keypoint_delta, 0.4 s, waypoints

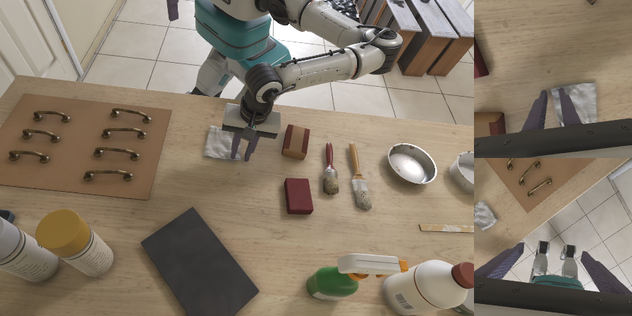R -169 416 750, 0 100 0, -65 0 76, 128. L 64 649 445, -8 100 1, -99 -8 7, 26. Camera 666, 7 83 55, 100 -8 0

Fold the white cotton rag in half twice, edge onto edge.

R500500500 L500506500505500499495500501
